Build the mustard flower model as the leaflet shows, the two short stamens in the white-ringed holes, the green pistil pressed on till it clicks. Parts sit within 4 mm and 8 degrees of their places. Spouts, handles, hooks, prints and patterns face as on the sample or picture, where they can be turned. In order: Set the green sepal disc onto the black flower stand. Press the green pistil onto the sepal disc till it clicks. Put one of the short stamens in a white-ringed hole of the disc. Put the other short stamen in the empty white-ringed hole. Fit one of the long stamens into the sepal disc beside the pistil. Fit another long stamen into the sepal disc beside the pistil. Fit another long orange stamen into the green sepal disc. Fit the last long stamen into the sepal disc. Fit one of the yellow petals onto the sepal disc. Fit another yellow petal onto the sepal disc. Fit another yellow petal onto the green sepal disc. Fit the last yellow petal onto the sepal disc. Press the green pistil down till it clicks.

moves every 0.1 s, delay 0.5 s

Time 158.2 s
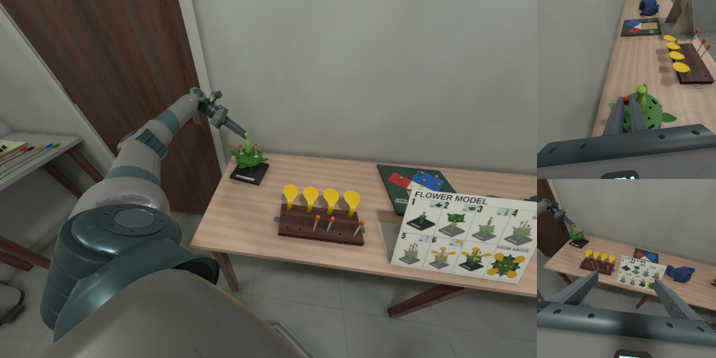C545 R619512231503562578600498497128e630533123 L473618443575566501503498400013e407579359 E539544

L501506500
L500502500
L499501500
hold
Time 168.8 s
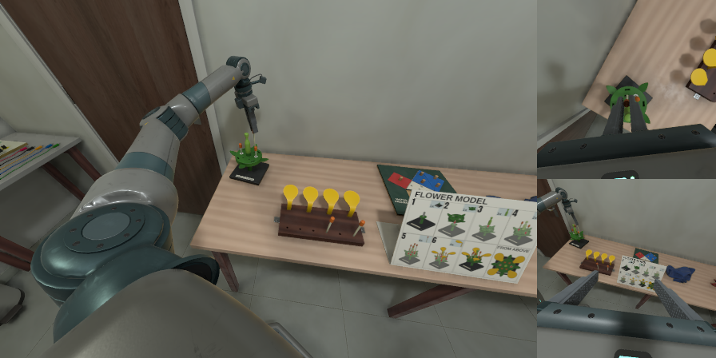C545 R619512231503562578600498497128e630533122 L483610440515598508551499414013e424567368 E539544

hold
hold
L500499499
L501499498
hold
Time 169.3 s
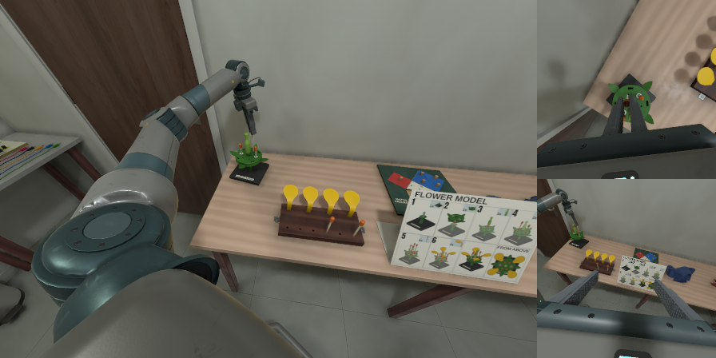C545 R619512231503562578600498497128e630533122 L482612441514599509552500415013e423568368 E539544

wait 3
L500501499499500499500
L501503498
L501507498
L500510499499500500500
L500513499
L500515499
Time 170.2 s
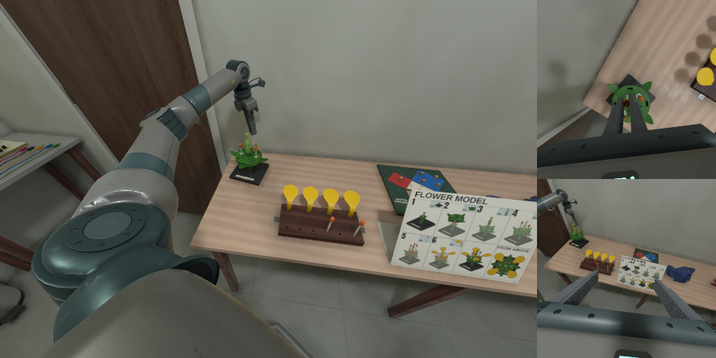C545 R619512231503562578600498497128e630533122 L482612441514599509552500415013e423568368 E539544

L500517499
L500518499
L499516499
hold
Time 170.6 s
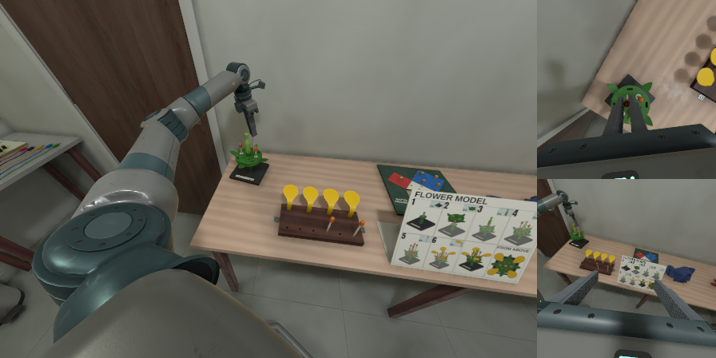C545 R619512231503562578600498497128e630533122 L482615441515599508552499415013e423569368 E539544

L499507499
L499502499
hold
hold
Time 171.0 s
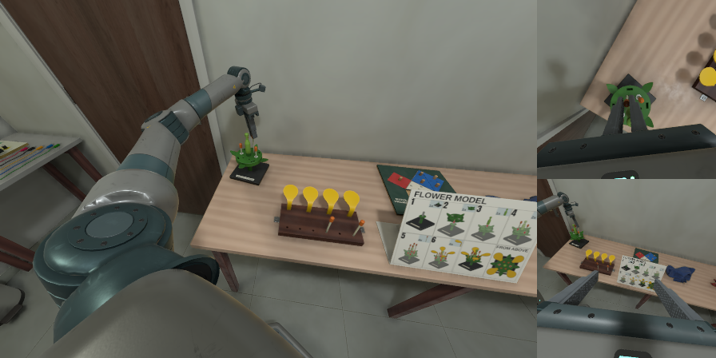C545 R619513231503562578600498497128e630533123 L482618441515599509552500415013e423570369 E539544

hold
hold
L500501499500500500516
L500500499
hold
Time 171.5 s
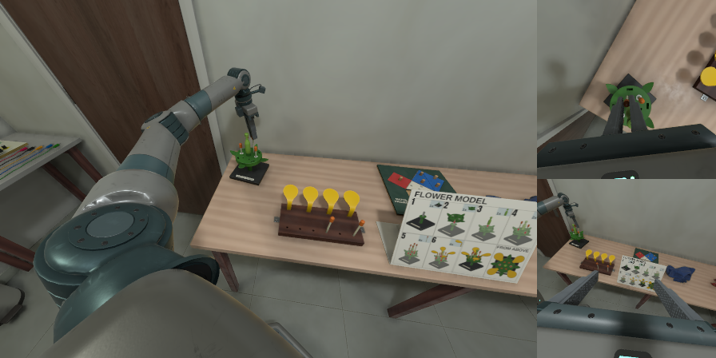C545 R619513231503562578600498497128e630533123 L482619441515599508552499415013e423570368 E539544

L499495499
L498488498
L497479496
L500467491500501499500
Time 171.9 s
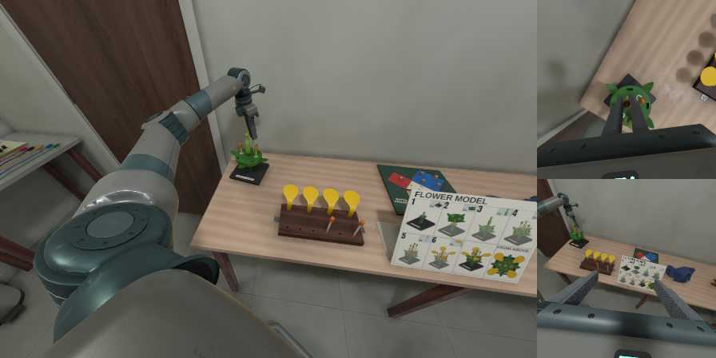C545 R619512231503562578600498497128e630533122 L482619441515599508552499415029e423570368 E539544

L506460484500503497500
L518470468501506494500
L529488452502509491500
L537505441502511489500
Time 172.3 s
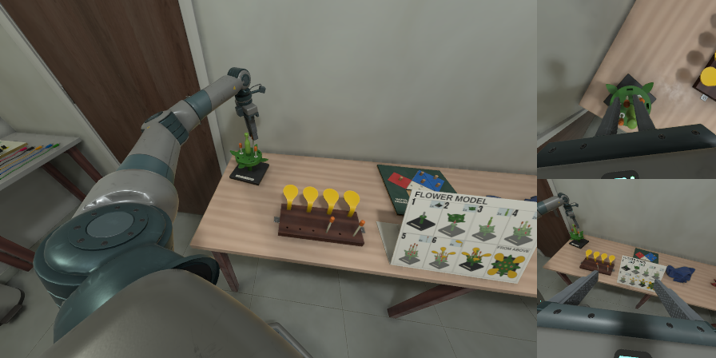C545 R619512231503562578600498497128e630533122 L482617440515599508552499415029e423569368 E539544

L541513436502512487500
L543517434502512487500
L543517433502512486500
L544518432502512486500
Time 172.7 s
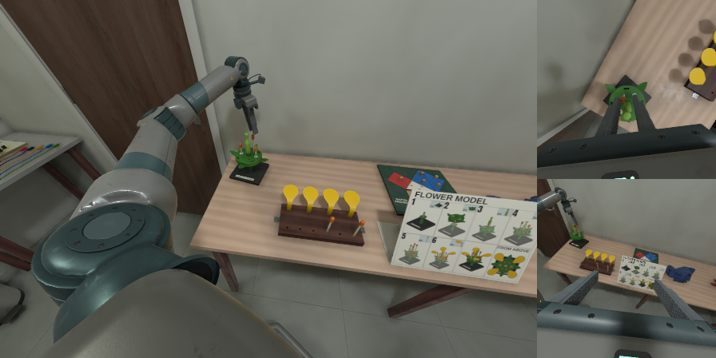C545 R619512231503562578600498497128e630533122 L485607435519598508549498413029e419567367 E539544

L543517432502513486500e480507488
L543517432502513486500
L543517433502513486500
L543517432502513487500
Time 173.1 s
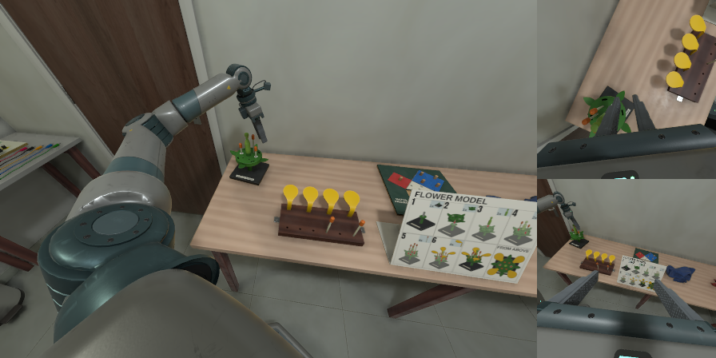C545 R619512231503562578600498497128e630533122 L496610419530595509539496408029e411570363 E539544

L543517432501513487500
L543517432502513487500
L542517433502512486500
L542516433502512486500
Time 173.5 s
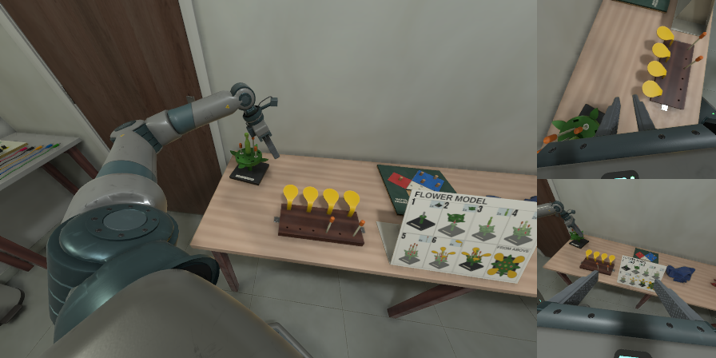C545 R619512231503562578600498497128e630533123 L512616396546589507524495403029e404574358 E539544

L541515433502512486500
L541515433502513487500
L541516435502512487500e523535499
L542519442502511489500
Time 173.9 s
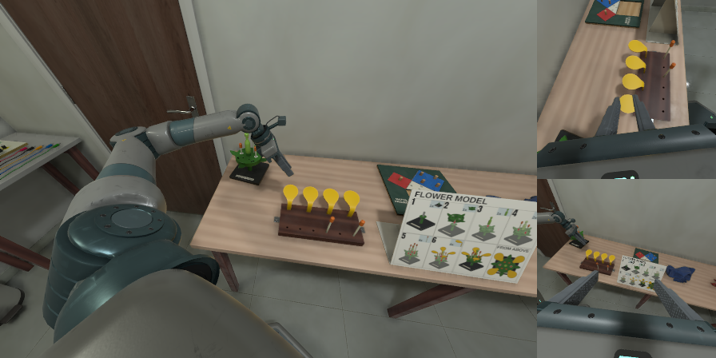C545 R619512231503562578600498497128e630533123 L526622375558582502510495401029e404579357 E539544

L541523452502508491500
L539526467501505494500
L536528480
L530524490
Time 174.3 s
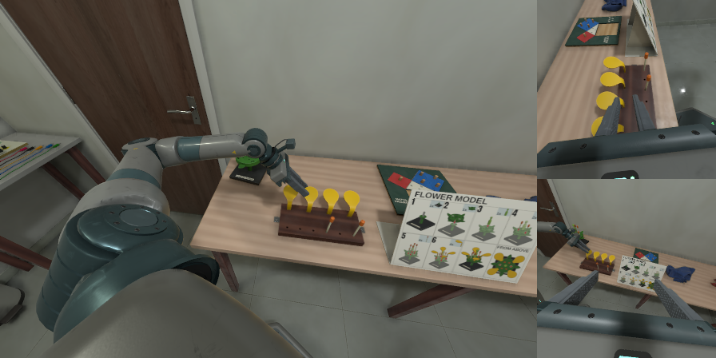C545 R619512231503562578600498497128e630533123 L537627357567574497498497400029e408586357 E539544

L524520495
L514513497
hold
hold
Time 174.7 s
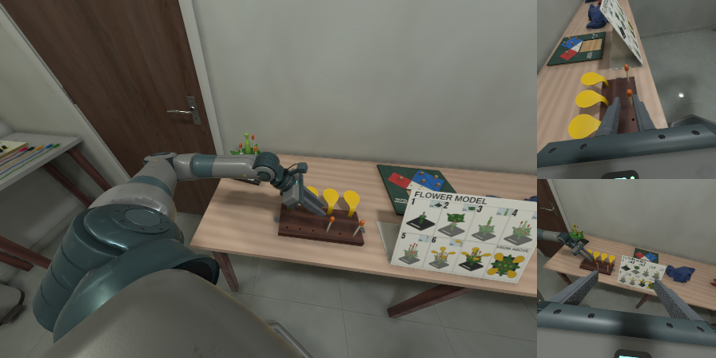C545 R619513231503562578600498497128e630533123 L551634341574567491488500401029e417599357 E539544

hold
L499499500
hold
hold
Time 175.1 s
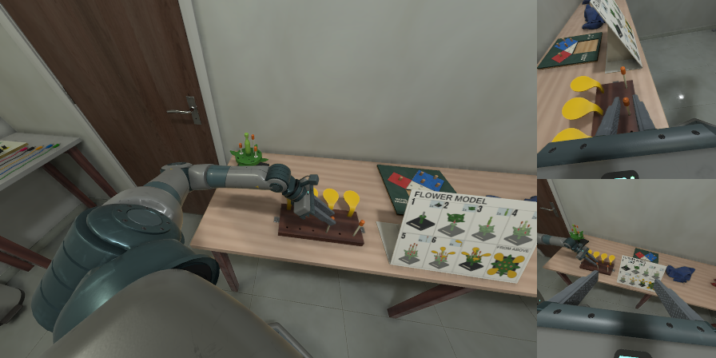C545 R619513231503562578600498497128e629533123 L560641339575566490487500401029e426608356 E539544

hold
L499499500
L498499501
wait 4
L499499500500500500471
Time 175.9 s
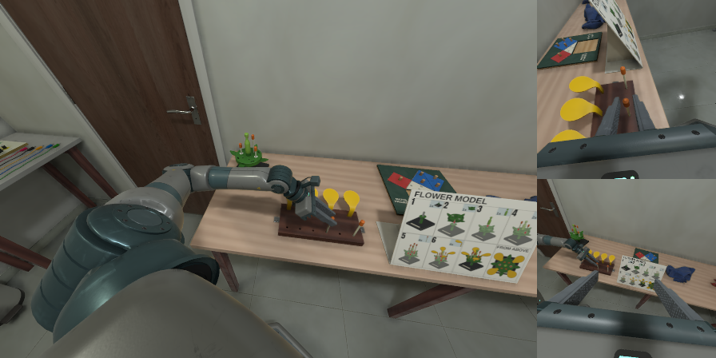C545 R619513231503562578600498497128e630533123 L560642339575566491487500401029e426608356 E539544

L499498501
hold
L499496501
L499491500
L499483500
L499475499
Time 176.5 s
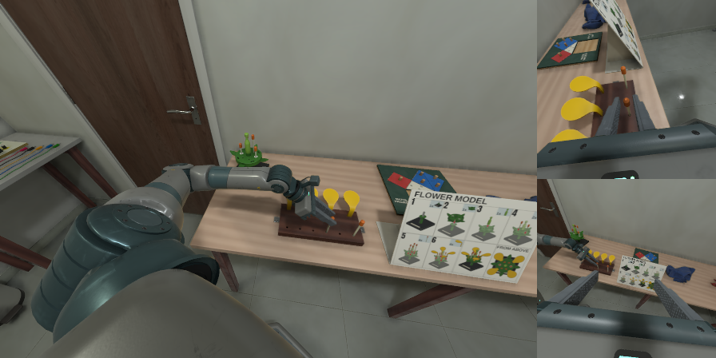C545 R619513231503562578600498497128e630533123 L560642339575566491487500401029e426608356 E539544

L498470501
L492466506500499500500e496480510
L484464515500496500500e486474509
L471466528500493500500
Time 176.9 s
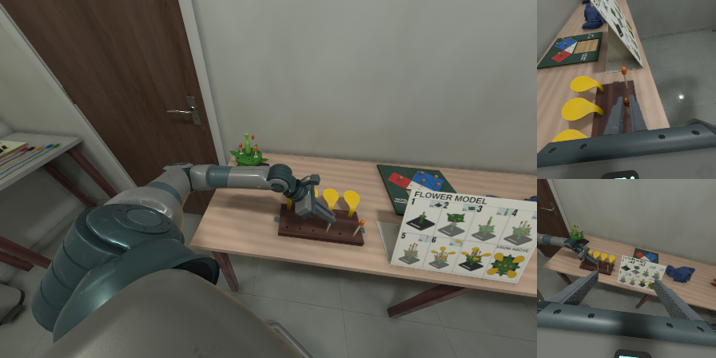C545 R619513231503562578600498497128e630533123 L560641339575566490487500401012e426607356 E539544

L459469540500490500500
L451473549500488500500
L448475552500486499500
L447477553500486500500
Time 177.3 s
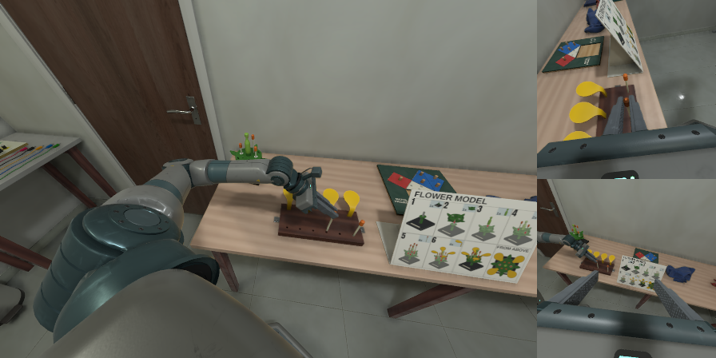C545 R619513231503562578600498497128e629533123 L559631340575566491488500401013e425602359 E539544

L447477554500486500500
L446478555500486500500
L446479555500485500500
L445481554500485500500
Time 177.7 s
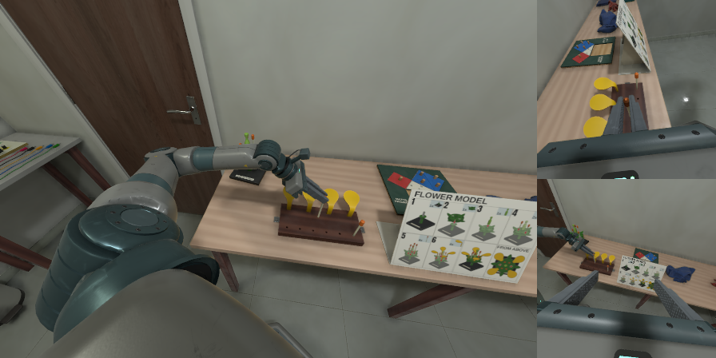C545 R619512231503562578600498497128e630533123 L547622352575566499498500400013e410590358 E539544

L445482554501485500500
L444484555501485500500
L444486556501485500500
L444488556500485500500
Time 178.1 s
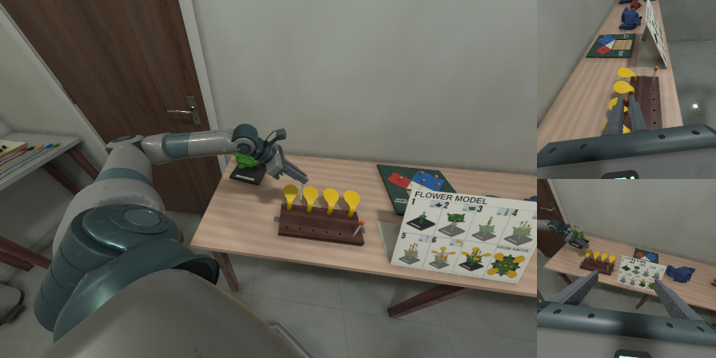C545 R619512231503562578600498497128e630533123 L533615367575566509512500401013e398579353 E539544

L444491555500485500500
L443492556500485500500
L443494555501485500500
L442495556501485500500
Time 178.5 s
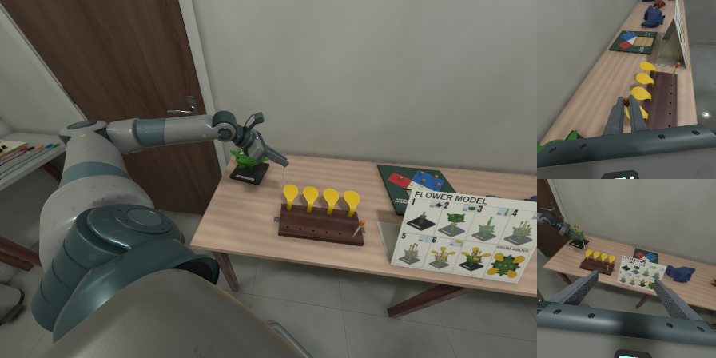C545 R619512231503562578600498497128e630533123 L516610385572566521528500404013e385565346 E539544

L443496555501485501500
L444499554500485501500e494494493
L448502550500486501500e497498496
L460509538500489500500
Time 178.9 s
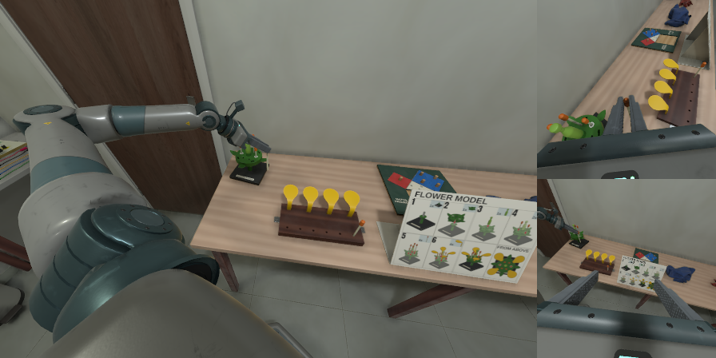C545 R619512231503562578600498497128e630533123 L498607402568566532543500410013e378553339 E539544

L473515524
L486514512
hold
hold
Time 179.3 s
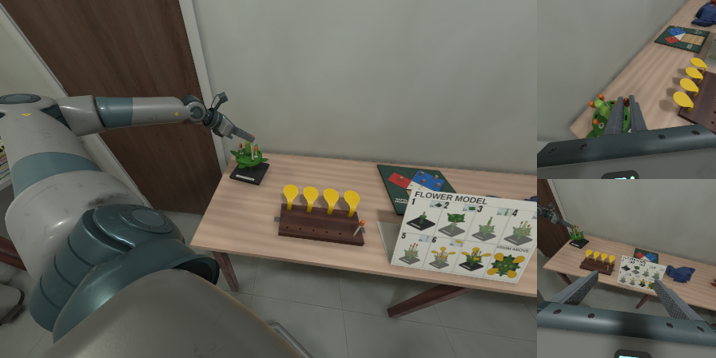C545 R619512231503562578600498497128e630533123 L480606420562566542556500417013e376547336 E539544

hold
hold
hold
hold
